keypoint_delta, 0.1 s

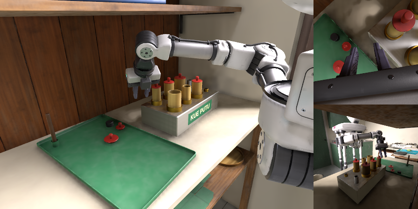R -68 262 713, -16 86 49, 95 -1 32, 33. Base. Camera 420, -1 40 92, 100 3 0

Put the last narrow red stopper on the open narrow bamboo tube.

R455525507500505491499506493
